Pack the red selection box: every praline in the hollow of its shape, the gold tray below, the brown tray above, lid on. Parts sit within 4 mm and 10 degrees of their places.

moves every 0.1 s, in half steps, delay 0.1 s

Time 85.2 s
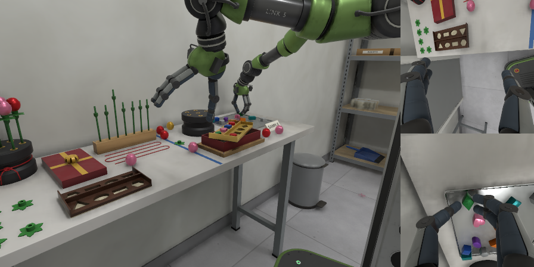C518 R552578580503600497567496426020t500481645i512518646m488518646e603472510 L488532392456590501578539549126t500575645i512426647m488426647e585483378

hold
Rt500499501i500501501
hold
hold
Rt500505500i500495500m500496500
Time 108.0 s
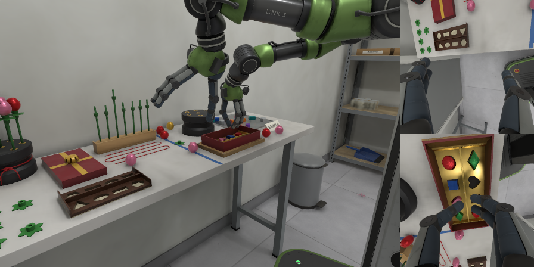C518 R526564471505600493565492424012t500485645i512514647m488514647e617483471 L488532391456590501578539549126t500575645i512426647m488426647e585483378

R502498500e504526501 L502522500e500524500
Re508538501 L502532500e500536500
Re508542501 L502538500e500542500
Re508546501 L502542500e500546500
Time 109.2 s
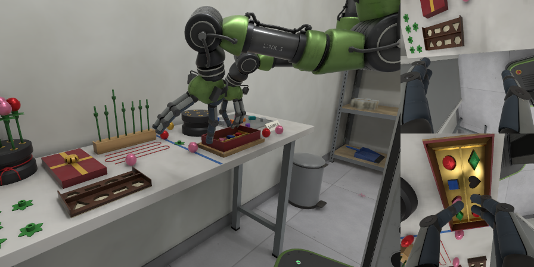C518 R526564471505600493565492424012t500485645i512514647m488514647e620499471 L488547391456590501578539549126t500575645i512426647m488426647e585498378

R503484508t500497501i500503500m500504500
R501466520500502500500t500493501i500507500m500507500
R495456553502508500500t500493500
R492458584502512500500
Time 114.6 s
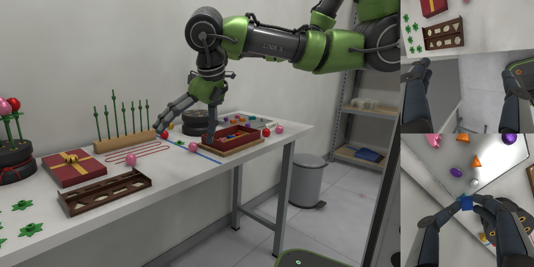C518 R518555544500600496516496401019t500481646i512517647m488517647e597492490 L488547392456590501578539549126t500575645i512426647m488426647e585498378

R517494364500548498500
R517498364500548498500
R517500364500550498500
R517502364500550500500
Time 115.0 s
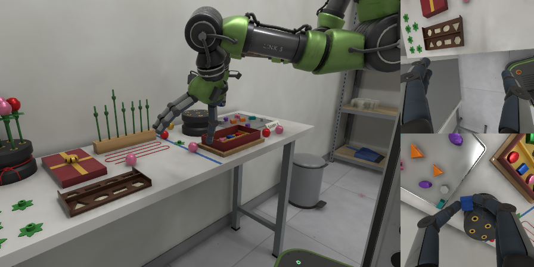C518 R520554520499600497488497401019t500481646i512517647m488517647e601494481 L488547392456590501578539549126t500575645i512426647m488426647e585498378

R515500365500548500500
R517500364498548500500
R517500364497546505500
R519502364496540513500
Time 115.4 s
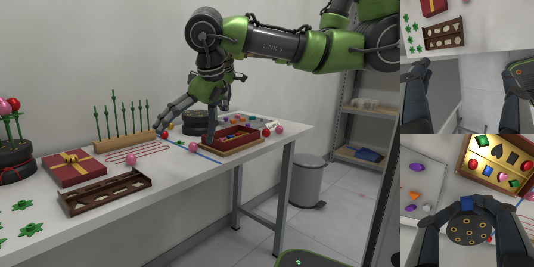C518 R522554497498600497460497408019t500481646i512517647m488517647e603495475 L488547392456590501578539549126t500575645i512426647m488426647e585498378

R520504368495534521500
R520510370490532528500 L504498499
R518526384489532524500
R515550405488532512500
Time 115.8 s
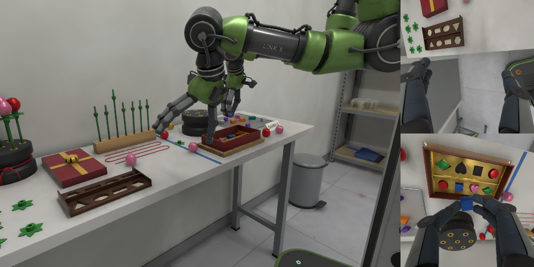C518 R525555474484599496443488419019t500481646i512517647m488517647e608497471 L488547391456590501578539549126t500575645i512426647m488426647e585498378

R509572432491530495500
R504584457497526480500
R499578476500520474500
R499560490503514475500
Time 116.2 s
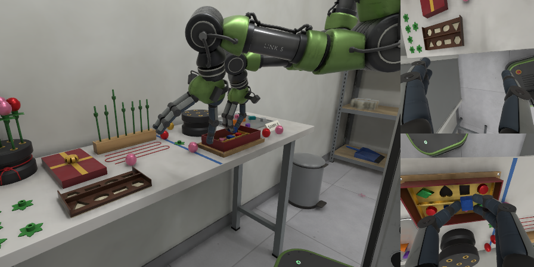C518 R526567463487599496429487431019t500481646i512517647m488517647e606496468 L488547391456590501578539549126t500575645i512426647m488426647e585498378

R501538496503508481500
hold
hold
hold
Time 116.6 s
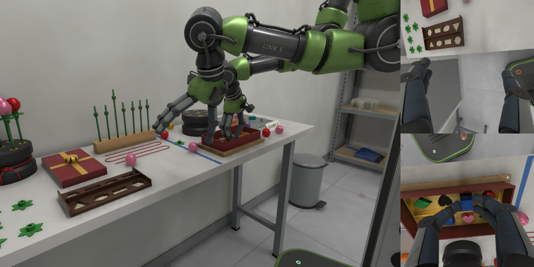C518 R526573462497600498425496434019t500481646i512517647m488517647e596493466 L488547391456590501578538549126t500575645i512426647m488426647e585498378

hold
hold
hold
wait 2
R502510502498500500500
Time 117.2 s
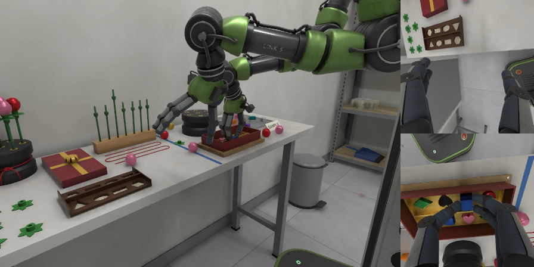C518 R526573462497600498425496434019t500481646i512517647m488517647e596493466 L488547391456590501578538549126t500575645i512426647m488426647e585498378

R502520502498498500500
R500522502
R500518500
hold
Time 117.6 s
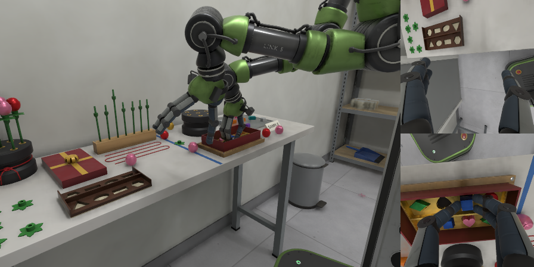C518 R526576462497600497426496433019t500481646i512517647m488517647e595493466 L488547391456590501578539549126t500575645i512426647m488426647e585498378

hold
hold
R504500501
hold
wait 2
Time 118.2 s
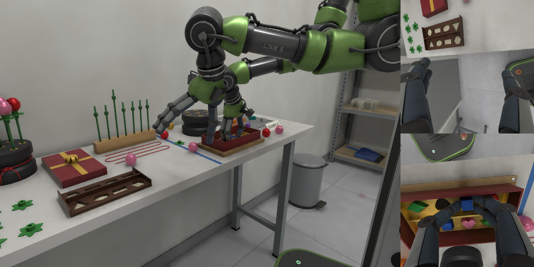C518 R526577462497600497426496433018t500482646i512517647m488517647e594492466 L488547391456590501578538549126t500575645i512426647m488426647e585498378

Rt500503499i500497500m500498500
Rt500499500i500499500m500499500
Rt500498500i500501500m500501500
Rt500497500i500503499m500503499
Rt500497500i500504500m500504500
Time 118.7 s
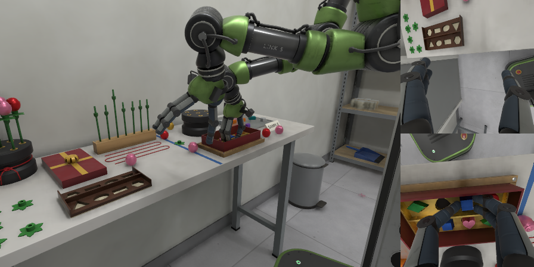C518 R526577462497600497426496433021t500480646i512518647m488518647e595492466 L488547391456590501578538549126t500575645i512426647m488426647e585498378

Rt500497500i500503500m500503500
hold
Rt500498500
R502492500t500498500
R502482500498498502500
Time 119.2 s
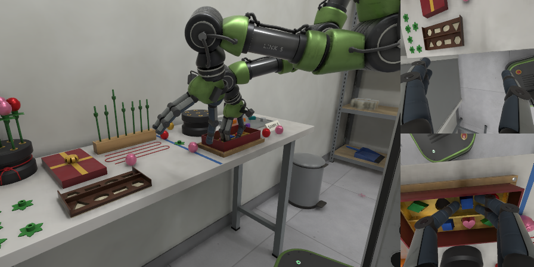C518 R526577462497600497426496433027t500477645i512521647m488522647e595492466 L488547391456590501578538549126t500575645i512426647m488426647e585498378

R502468500499498506500t500499500i500501500
R504458501497496510500t500501500
R504456501
R504466501
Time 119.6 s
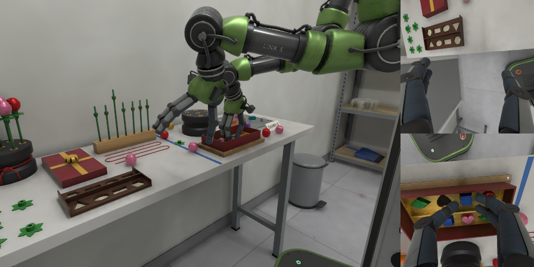C518 R525573462494600496427493432029t500476645i512522647m488522647e598494467 L488547391456590501578538549126t500575645i512426647m488426647e585498378

R500478500
Ri500500499
R500494500
hold
